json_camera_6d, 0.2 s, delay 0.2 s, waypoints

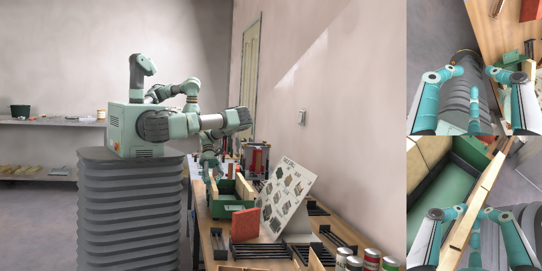R 35 210 1574, 6 83 -55, -99 -2 -13, 13, tips 0 -22 146, 6 9 142, -8 8 142. L -66 -21 1848, -4 99 12, 97 1 23, 47, tips 0 32 147, 27 -15 146, -27 -16 146. Base. Camera 517, 4 -99 -12
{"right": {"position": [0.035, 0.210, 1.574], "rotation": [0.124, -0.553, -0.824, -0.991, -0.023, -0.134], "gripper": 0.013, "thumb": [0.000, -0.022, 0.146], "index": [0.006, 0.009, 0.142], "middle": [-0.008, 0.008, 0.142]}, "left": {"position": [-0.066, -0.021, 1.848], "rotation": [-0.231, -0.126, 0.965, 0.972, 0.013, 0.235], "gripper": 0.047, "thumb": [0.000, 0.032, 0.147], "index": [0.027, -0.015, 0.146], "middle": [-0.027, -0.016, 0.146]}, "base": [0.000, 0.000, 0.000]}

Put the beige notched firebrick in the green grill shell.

{"right": {"position": [0.035, 0.210, 1.574], "rotation": [0.125, -0.552, -0.825, -0.991, -0.023, -0.134], "gripper": 0.044, "thumb": [0.000, -0.034, 0.147], "index": [0.025, 0.016, 0.145], "middle": [-0.024, 0.015, 0.145]}, "left": {"position": [-0.066, -0.022, 1.848], "rotation": [-0.230, -0.122, 0.965, 0.972, 0.013, 0.233], "gripper": 0.047, "thumb": [0.000, 0.032, 0.147], "index": [0.027, -0.016, 0.146], "middle": [-0.027, -0.016, 0.147]}, "base": [0.000, 0.000, 0.001]}
